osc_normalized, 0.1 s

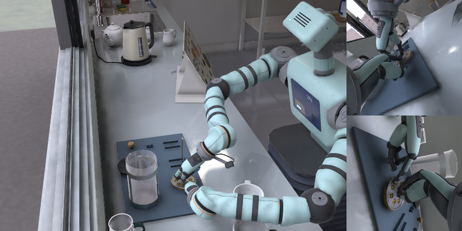R 603 77 39, 15 -42 -89, 94 33 0, 4, tips 14 32 104, 20 44 104, 5 53 106. L 603 159 9, -2 -34 -94, -15 93 -33, 0, tips 28 -66 79, 25 -94 101, 5 -34 54. Base. Camera 866 1032 889, -20 -83 -52, -97 25 -2

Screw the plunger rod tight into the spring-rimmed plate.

[-0.003, -0.002, 0.000, 0.001, 0.002, 0.304, 0.76, -0.003, -0.008, 0.000, 0.000, 0.010, 0.000, 0.001, 0.012, -0.003, -0.001, -0.003, 0.001, 0.000, 0.000, 0.000, 1.00, 0.000, 0.000, 0.000, 0.000, 0.000, 0.000, 0.000, 0.000, 0.000, 0.000, 0.000, 0.000]
